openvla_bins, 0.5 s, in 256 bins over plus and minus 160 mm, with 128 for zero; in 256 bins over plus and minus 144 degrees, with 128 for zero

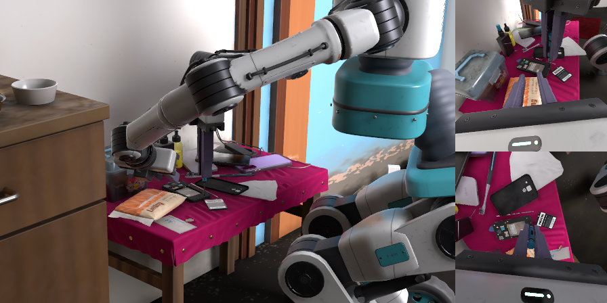R -54 47 1822, -2 95 32, 37 31 -87, 13. L -141 58 1763, 24 29 93, 95 12 -28, 30. Base. Camera 706, 2 -95 -32

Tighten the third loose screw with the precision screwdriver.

128 128 127 127 182 147 0 128 128 128 128 128 128 59 128 128 128
